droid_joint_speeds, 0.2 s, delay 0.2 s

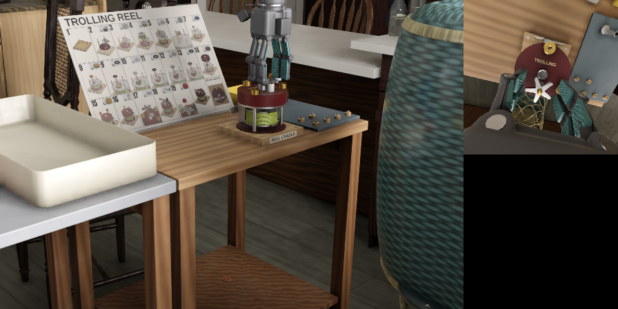R joints 154 27 39 122 -44 -59 64, 568 -95 148, 1 0 -100, -13 -99 0, 61. Torso joints 439. Camera -363 1101 473, 62 -71 -33, -75 -66 1

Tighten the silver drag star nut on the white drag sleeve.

[-0.27, 0.20, 0.36, 0.01, -0.25, -0.25, -1.76, 0.46, 0.001]
